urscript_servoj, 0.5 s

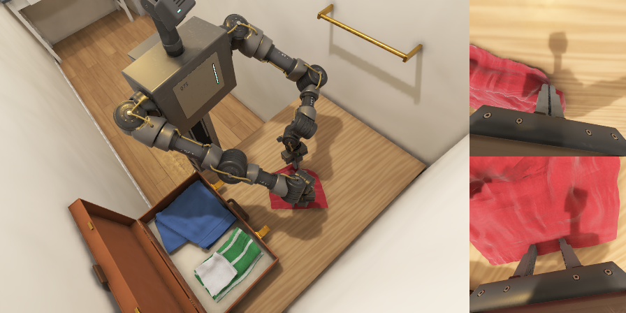R joints 59 -16 -43 18 -55 -62 139, 604 3 794, 7 -8 -99, 77 64 0, 44. L joints 56 24 -79 97 -81 -42 133, 486 144 816, 22 -5 -97, 36 93 4, 2. Torso joints 810. Base. Camera 749 -359 1927, -41 28 -87, 74 66 -14
servoj([1.0243, -0.2796, -0.7586, 0.3092, -0.9531, -1.0775, 2.4227]) # right
rq_move(152) # right
servoj([0.9747, 0.4237, -1.3716, 1.7003, -1.4164, -0.7279, 2.3213]) # left
rq_move(251) # left
set_torso([0.810])
set_base([0.000, 0.000, 0.0000])

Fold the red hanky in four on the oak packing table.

servoj([1.0237, -0.2849, -0.7567, 0.2915, -0.9293, -1.0733, 2.3981]) # right
servoj([1.0103, 0.4588, -1.4005, 1.7420, -1.3935, -0.7024, 2.2968]) # left
set_base([0.000, 0.000, 0.0001])
